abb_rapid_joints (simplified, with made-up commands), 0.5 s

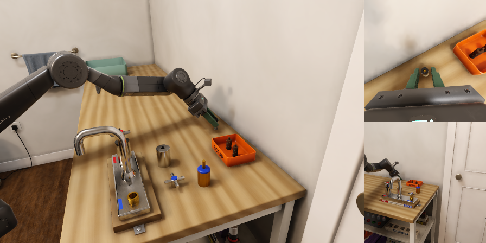R joints 25 75 27 -33 50 -124, 782 -497 855, 27 -58 -77, -91 -42 -1, 30. Torso joints 378. Camera 22 -834 1262, 76 49 -44, 52 -85 -5
MoveAbsJ [24.9,75.1,27.0,-32.8,50.0,-124.2], v10, fine, tool0;
g_MoveTo 30.5;
Set_torso [378.1];

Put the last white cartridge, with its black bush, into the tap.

MoveAbsJ [24.9,75.2,26.8,-32.8,50.1,-124.2], v10, fine, tool0;
g_MoveTo 0.5;
